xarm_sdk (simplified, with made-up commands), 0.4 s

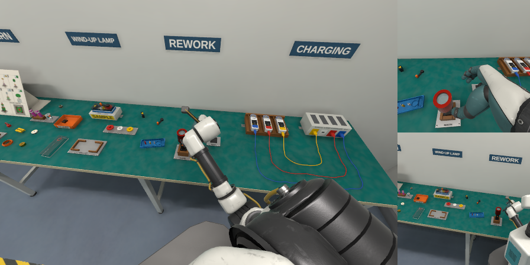R 514 -319 202, 49 26 -83, 48 -88 0, 73, tips 15 3 124, 24 91 125, 6 90 125, -10 40 66, -22 39 59. Base. Head -34 47. Camera 57 -47 758, 56 -37 -74, -55 -83 0
arm.set_servo_cartesian([514.3, -318.8, 202.1, 179.7, -33.7, 28.6])
arm.set_gripper_position(643)
arm.move_thumb(14.9, 2.9, 124.0)
arm.move_index(24.1, 90.7, 125.0)
arm.move_middle(5.8, 90.4, 125.4)
arm.move_ring(-9.9, 40.3, 65.6)
arm.move_little(-21.6, 39.1, 59.3)
base.move(0.0, 0.0, 0.0)
head.move(-33.7, 47.5)

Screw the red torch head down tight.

arm.set_servo_cartesian([490.0, -326.0, 216.2, 179.8, -46.6, 39.5])
arm.move_thumb(14.6, 3.1, 124.1)
arm.move_middle(6.1, 91.0, 125.4)
arm.move_ring(-9.9, 40.4, 65.4)
arm.move_little(-21.3, 38.7, 59.0)
base.move(0.0, -0.2, 0.0)
